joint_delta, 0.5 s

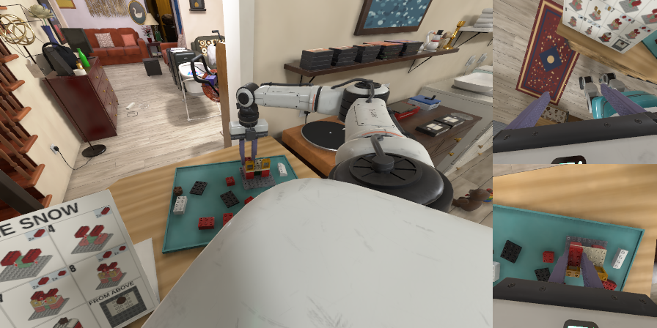R joints 71 87 -77 90 89 -84 51, 382 -558 80, 0 0 -100, -75 -66 0, 30. L joints -2 128 44 119 -37 99 -130, 269 258 382, 0 0 -100, 0 -100 0, 128. Torso joints 373. Base. Head -60 40. Camera 112 -74 532, 38 -66 -65, -87 -50 0

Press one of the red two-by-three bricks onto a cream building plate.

R497500499499500505500515 L500499500501499500500500 B500500500 E500500
